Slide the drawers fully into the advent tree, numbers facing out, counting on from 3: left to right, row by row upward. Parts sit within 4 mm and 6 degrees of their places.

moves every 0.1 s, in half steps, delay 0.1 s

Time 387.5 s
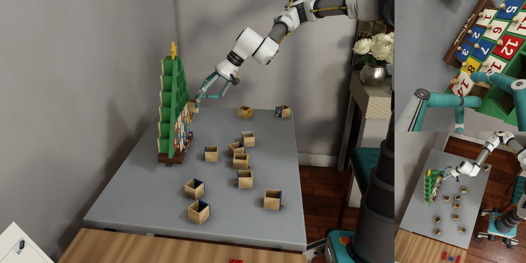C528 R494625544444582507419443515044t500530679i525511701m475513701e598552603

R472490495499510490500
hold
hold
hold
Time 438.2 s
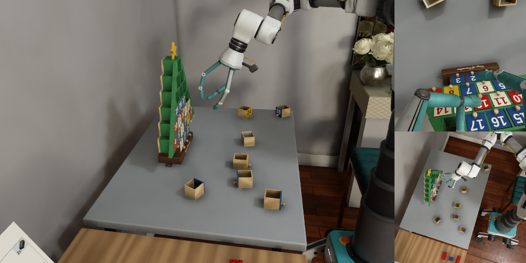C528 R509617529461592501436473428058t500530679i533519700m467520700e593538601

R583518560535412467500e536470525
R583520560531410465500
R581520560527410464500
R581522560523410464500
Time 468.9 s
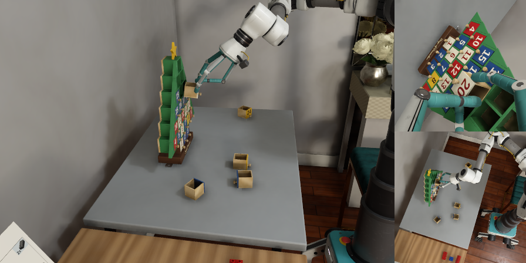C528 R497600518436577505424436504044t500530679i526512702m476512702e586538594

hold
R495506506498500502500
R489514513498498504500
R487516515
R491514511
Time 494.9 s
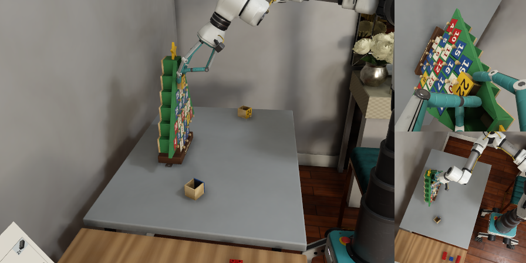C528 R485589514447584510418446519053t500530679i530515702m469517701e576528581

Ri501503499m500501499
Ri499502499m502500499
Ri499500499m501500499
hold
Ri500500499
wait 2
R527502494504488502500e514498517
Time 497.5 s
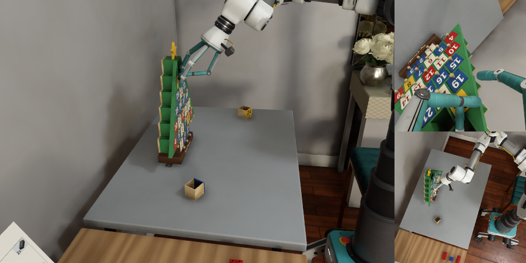C528 R485591507441581496419441495057t500530679i533518699m468518699e579530586

R526508480502488496500m496509501
R538526457505476494500m497508501e498500500
R545554430505466490500m500502501
R541578409505458488500m502495500
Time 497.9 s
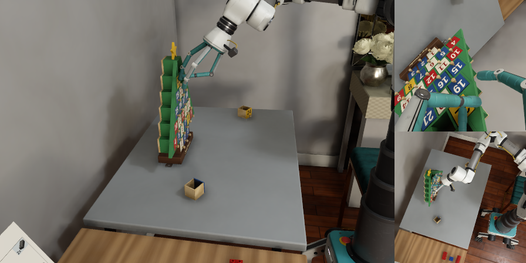C528 R488593505443582494419443490062t500530679i533518699m464526700e579530586

R530596398505456488500m503493499
R518606397505454490500
R510608398503452492500e466550451
R505612402501452494500e469552449
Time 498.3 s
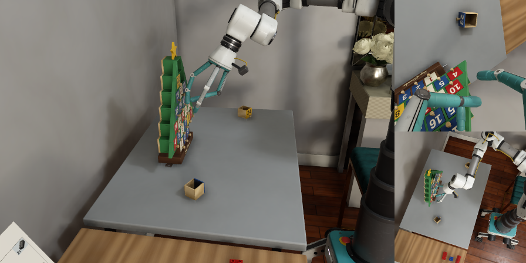C528 R494607489451586483420448468058t500530679i533518699m467520700e574535580

R501614404500452496500m500499500e469556443
R499618407498452498500e471560441
R496620413498452498500
R497614427498456500500
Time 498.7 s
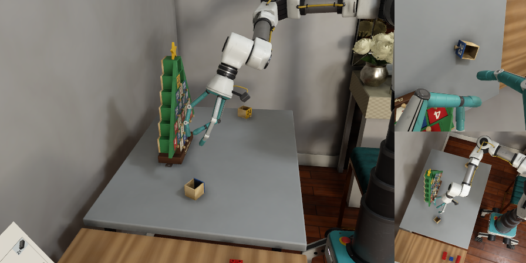C528 R494627472460587472431451447058t500530679i533518699m467519700e568544570

R497598447498464500500
R499570468498474502500
R500538484
hold
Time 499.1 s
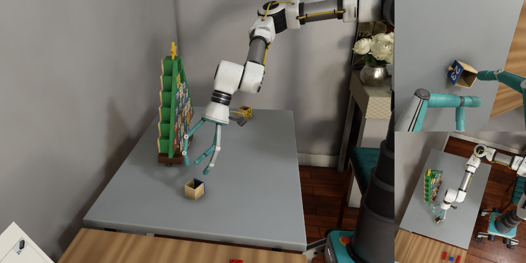C528 R494644462468587463444451434058t500530679i533518699m467519700e565553562

hold
hold
hold
R502522498
R500544498500498500500
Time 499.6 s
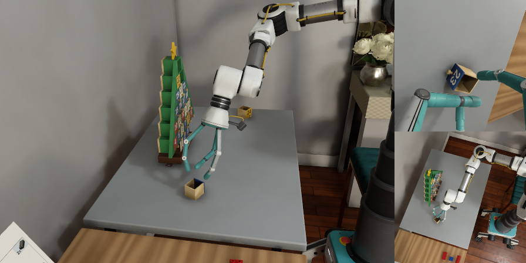C528 R494646461469587461446450432058t500530679i533518699m467519700e565554561

R502556498e501530488
R500546498e501524488
R502530498
hold
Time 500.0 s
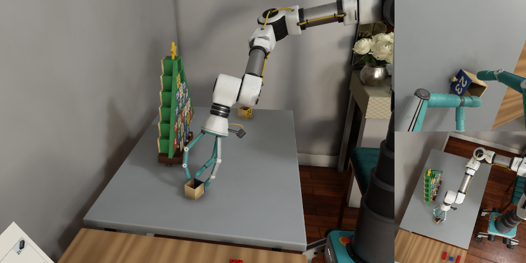C528 R494654461469587461446450432058t500530679i533518699m467519700e566558560

hold
hold
hold
Ri492496500m508496500
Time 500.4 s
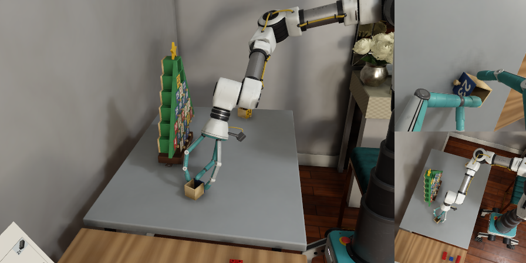C528 R494656461469587461446450432058t500530679i533518699m467519700e566559559

Ri493497501m507497501
Ri493497501m506496501
Ri493496500m507496500
Ri492495500m508495500
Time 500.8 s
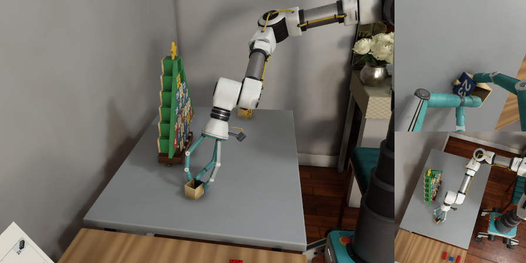C528 R494656461469587461446450432047t500530679i526515701m473515701e566559559

Ri492495499m509496499
Ri492497499
Ri492499499m508498499
hold
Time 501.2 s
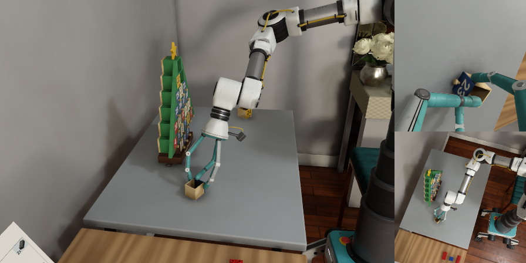C528 R494655461469587461446450432045t500530679i525513701m475513701e566559559

hold
R502478498i492498499
R502456498500502500500
R504432502500508500500
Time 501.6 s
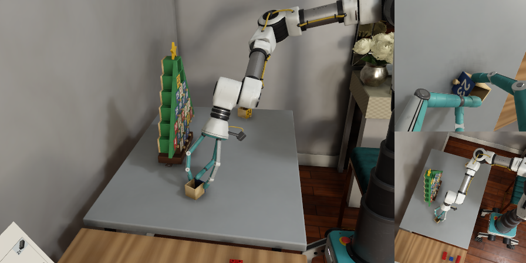C528 R494654461469587461446450432045t500530679i525513702m475513702e566559559

R509420513502518500500
R515402536504530500500e508450541
R521386558504540502500e517440558
R527376579504546502500
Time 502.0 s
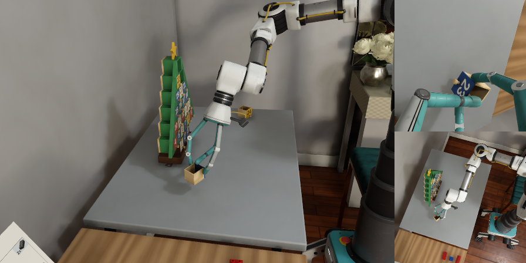C528 R495641465465587466439451438045t500530679i525513702m475512702e566553563

R530376589504548504500
R529380597501548506500
R529384601501548506500
R528388605499548508500e549450575
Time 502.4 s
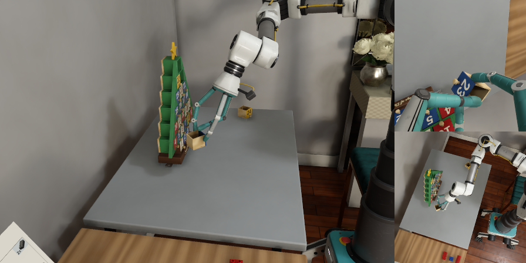C528 R499619483453586479424449459045t500530679i525513702m475512702e573542579

R526390607499546510500e552452571
R522396611497546512500e556456570
R517398614497546512500e556460564
R509404617497546514500e562470564
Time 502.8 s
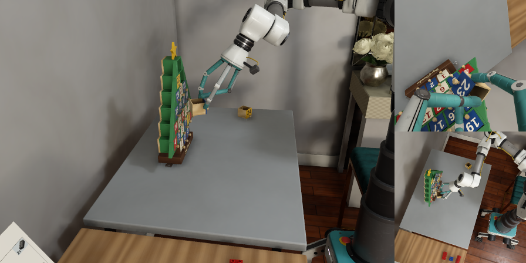C528 R502603500445583490420445478045t500530679i525513702m475512702e580536588

R501414617495544516500e559478558
R486438601495540516500e548490545
R475464578495532512500e533498529
R476484544497520508500
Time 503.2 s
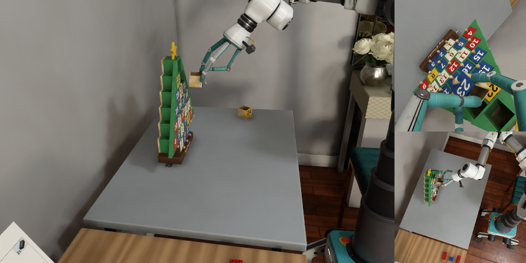C528 R501590520438578502422438499045t500530679i525513702m475512702e589531597

R486494519
R496496504
hold
hold
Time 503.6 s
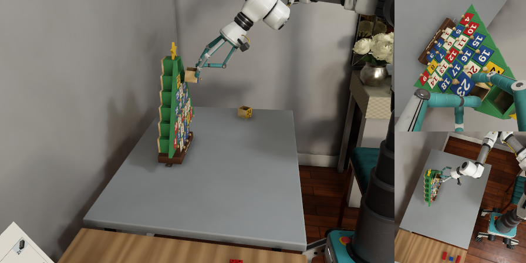C528 R498589524436577505423436505045t500530679i525513702m475512702e591532598

hold
R496506504500498502500
R489514511
R489516513
R491514509
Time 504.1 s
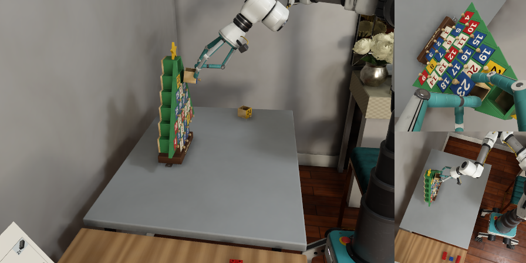C528 R496590525435576504424435504045t500530679i525513702m475512702e591532599

R495508506
R498504504
R492498501498502498500
R486492499497508492500
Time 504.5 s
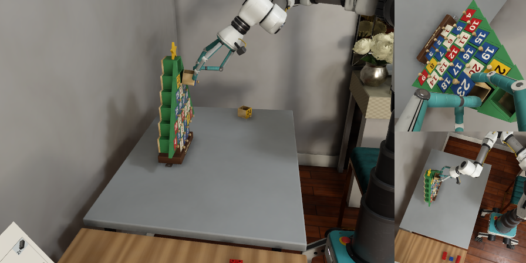C528 R495592527436576504424436504044t500530679i525512702m475512702e592534600

R476486494496516484500
R469482489496520478500
R463480488496520480500
R463484492498514484500
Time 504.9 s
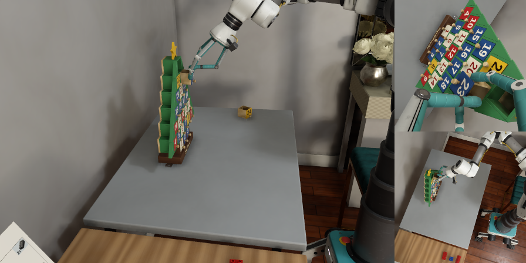C528 R491591526443582507419443512044t500530679i525512702m475513702e588531596

R474488496499510490500
hold
hold
hold
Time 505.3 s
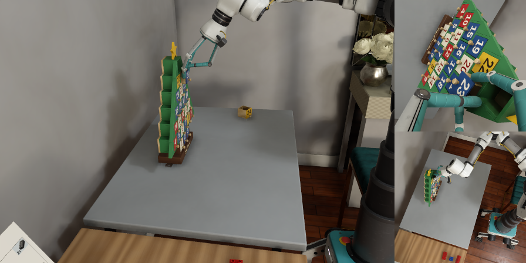C528 R488589526449585510416448517044t500530679i525512702m475512702e582529590

hold
Ri508505500m492505500
hold
Ri509505500m491505500
Ri505503499m495503499
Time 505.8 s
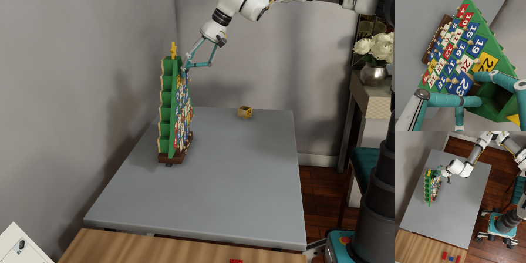C528 R487589526449585510416448517053t500530679i531516702m469516702e582529590

Ri501502499m499502499
Ri499501499m501501499
Ri498500499m502500499
Ri499500499
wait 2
R527502494502490502500e518500520
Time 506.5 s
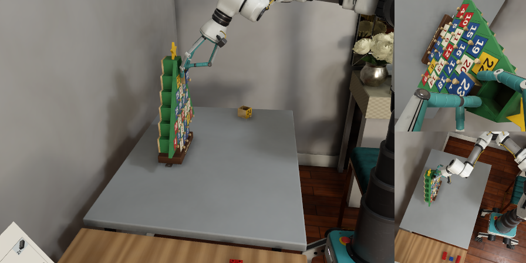C528 R488589526449585510416448517057t500530679i533519700m467519700e582529590

R549504489503480506500e533504535
R556504479503468508500e540506544
R543502468501464510500
R518504463501466510500
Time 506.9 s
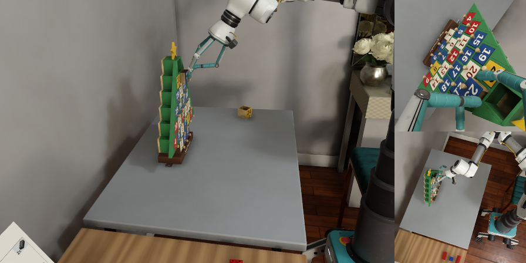C528 R494590524445583504417445507057t500530679i533519700m467519700e586529594

R497506464499474508500
R484502474500484504500
R475500488500492502500
R470498497
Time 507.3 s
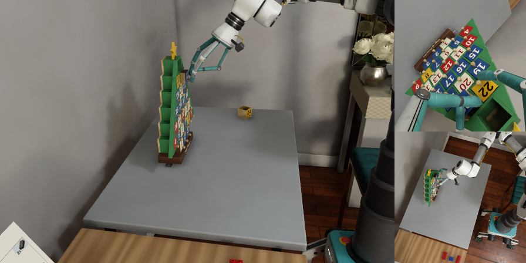C528 R493591518442581496419442495057t500530679i533519700m467519700e587531595

R470498501
R476498502
R484498500
hold
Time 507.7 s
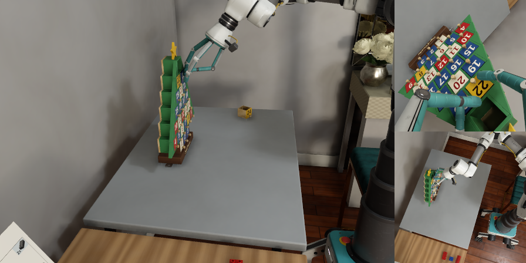C528 R488591519442581496419441495057t500530679i533519700m467519700e586531594

hold
Rm499501500
Rm499502500
Rm498503500
hold
R514500501500502500500m497504500
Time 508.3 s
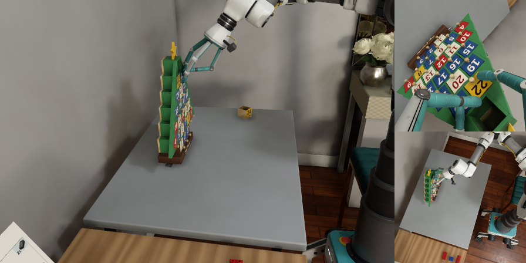C528 R488591519442581496419441495057t500530679i533519700m468518699e586531594

R535504507498508496500
R566516526497516494500e533500531
R592532551495522489500m501498500
R605548574495528487500
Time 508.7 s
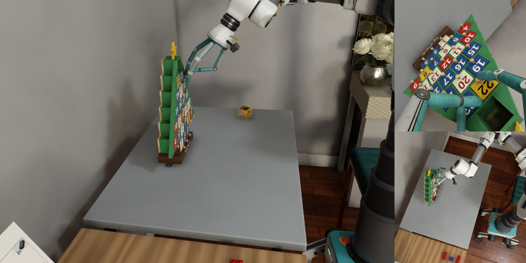C528 R492592521443582497418443498060t500530679i533519700m465522699e588532596

R608562591495532487500
R603568596495532487500m501499500
R601572600497532488500m501499500
R597572602497534488500
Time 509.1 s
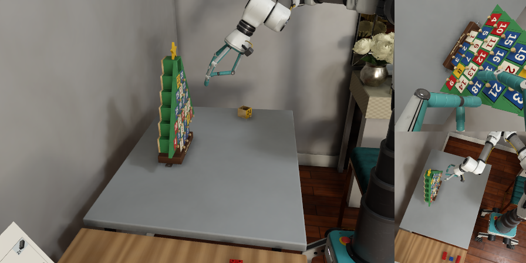C528 R509602535448585504416448514058t500530679i533519700m466520700e600536606

R595576601497534490500e596524549
R591578601499534490500
R589578603499534490500
R587580603499534490500
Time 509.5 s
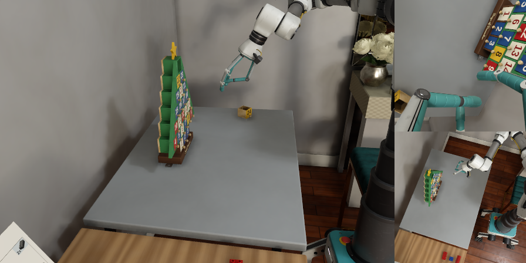C528 R525615553455589512417454531058t500530679i533519700m467519700e615540614

R587584603501536492500
R585590600501534492500
R581594598503534494500
R568592587503532494500
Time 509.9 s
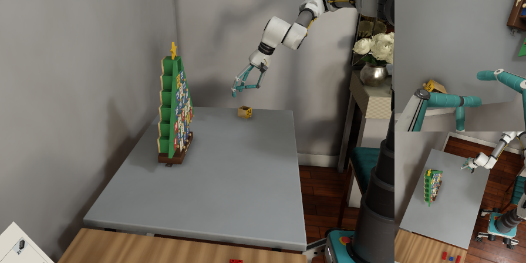C528 R540629571463591519423458547058t500530679i533519700m467519700e630545619

R552582565502528496500
R532560541502520498500
R518534518
hold
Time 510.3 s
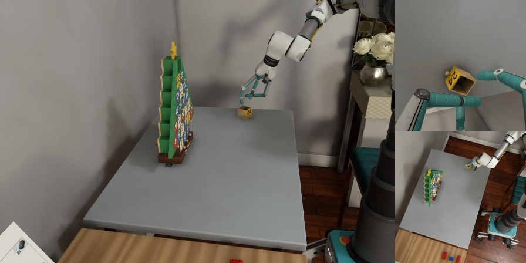C528 R550643584469591526430459559058t500530679i533519700m467519700e638548621

R502502500
hold
hold
hold
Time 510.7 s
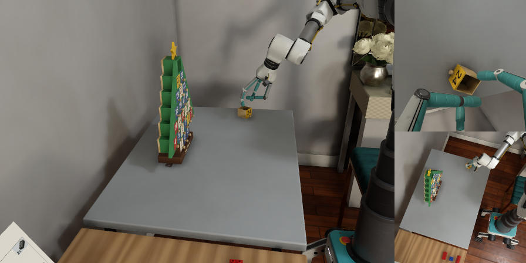C528 R551646585469591527431459560058t500530679i533519700m467519700e638548621

hold
R502496496
hold
R500496496
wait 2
R502522498500502500500e494498499
R502544498
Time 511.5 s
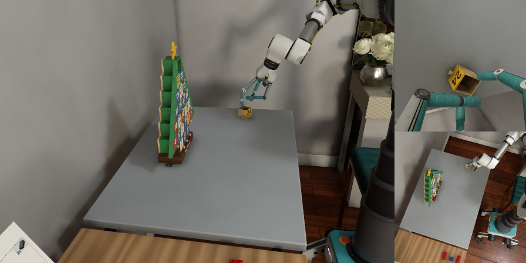C528 R551646585469591527431459560058t500530679i533519700m467519700e638548620

R500554498
R500546498
R502528496
hold
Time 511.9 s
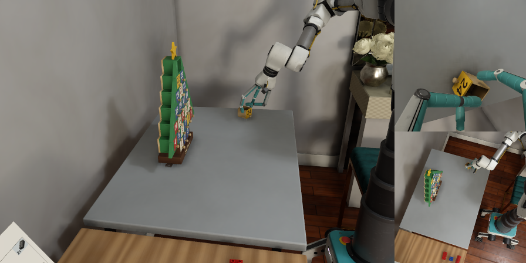C528 R550654585470591527432459561058t500530679i533519700m467519700e635550620

hold
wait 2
Ri493496501m506496501
hold
Ri493496500m507496500
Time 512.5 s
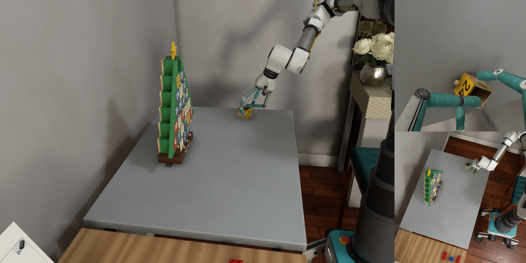C528 R551655585470591527432459561055t500530679i531518700m469518700e635550620

Ri492496500m508496500
Ri492496499m508496500
Ri491496499m508496500
Rm510496499
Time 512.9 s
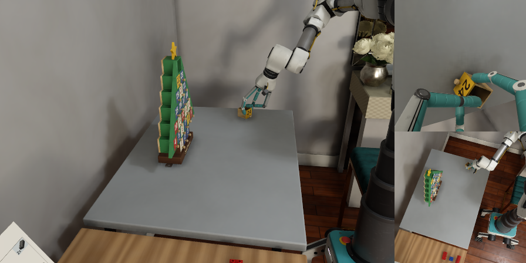C528 R551655585469591527432459561045t500530679i525513701m474514701e635550620

hold
Rm509498498
Ri491498499
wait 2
R500478498
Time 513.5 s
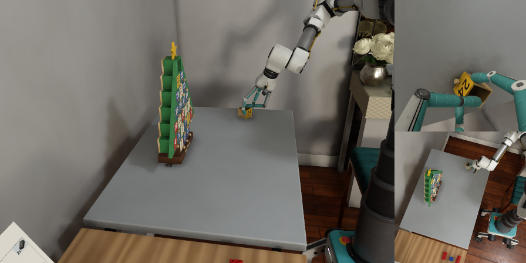C528 R551655585469591527432459561045t500530679i525512702m475513701e635550620

R500456498
R497434492500496500500
R492422481500490500500
R480408458500484502500
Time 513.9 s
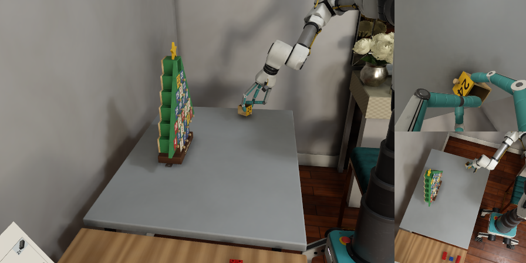C528 R550650584469591527432459560044t500530679i525512702m475513701e636549620

R466394437502480504500
R455386419502476504500
R450386409502474504500e449474491
R445388404502474504500e435470486
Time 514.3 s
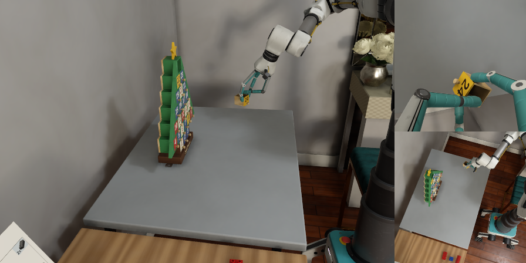C528 R545634576465591523426458553044t500530679i525512702m475513701e634546620

R443390402501474506500e429468481
R441394402501474506500e426464477
R441396400501476506500
R439398400503476506500
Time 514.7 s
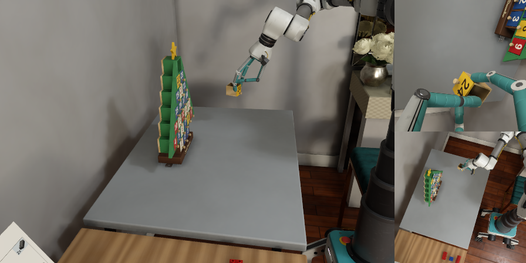C528 R535616560459590518420455541044t500530679i525512702m475513701e621541617

R435400399503476506500
R433402399503474508500
R431404399503474508500
R429406399503474508500e426450449
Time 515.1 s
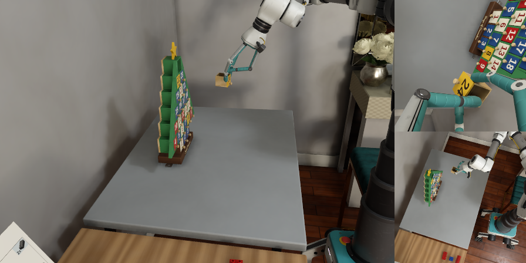C528 R522597541453587513417451527044t500530679i525512702m475513701e603533608

R425408401503476508500
R417412404505476509500
R412420411505476511500
R414440434505478509500
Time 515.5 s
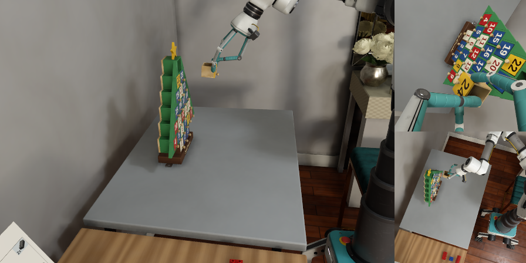C528 R511584527449585509416448516044t500530679i525512702m475513701e593526600

R428462459503482508500
R452482479
R477492492
hold
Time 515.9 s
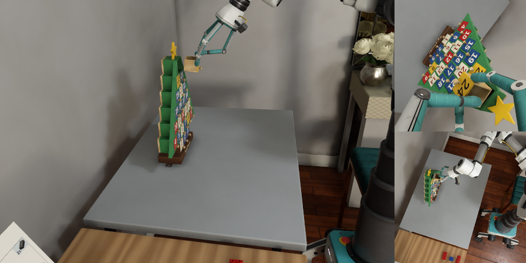C528 R498577518445583505417444506044t500530679i525512702m475513701e585523592

hold
hold
hold
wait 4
R498506504
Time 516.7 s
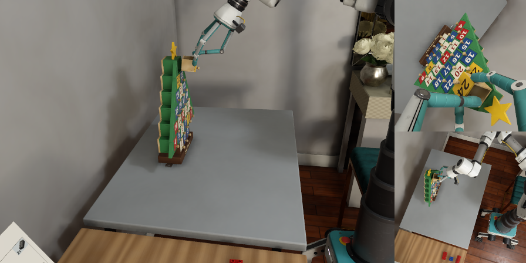C528 R496577518444583504418444505044t500530679i525512702m475513701e585524592

R491514511498498502500
R489516513
R493514511e513510515
R497508508e511504513
